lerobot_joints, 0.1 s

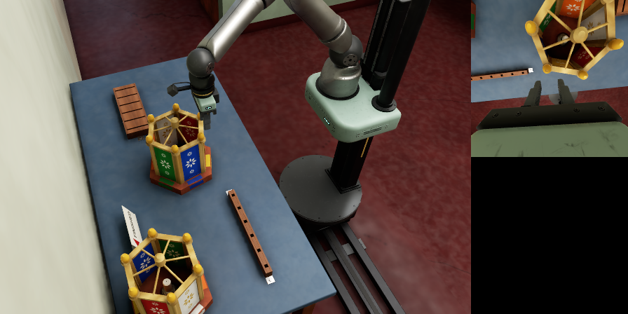R joints 14 37 39 83 -24 69 31, 604 117 268, 0 0 -100, -4 -100 0, 34. Torso joints 515. Camera 852 1023 1202, -23 -60 -76, -93 36 0
{"j1.pos": 13.7, "j2.pos": 37.1, "j3.pos": 39.2, "j4.pos": 82.8, "j5.pos": -24.2, "j6.pos": 68.6, "j7.pos": 30.9, "grip.pos": 30, "t1.pos": 514.9}

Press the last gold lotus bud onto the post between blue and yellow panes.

{"j1.pos": 19.7, "j2.pos": 28.2, "j3.pos": 43.3, "j4.pos": 92.1, "j5.pos": -20.5, "j6.pos": 67.9, "j7.pos": 30.2, "grip.pos": 30, "t1.pos": 515.3}
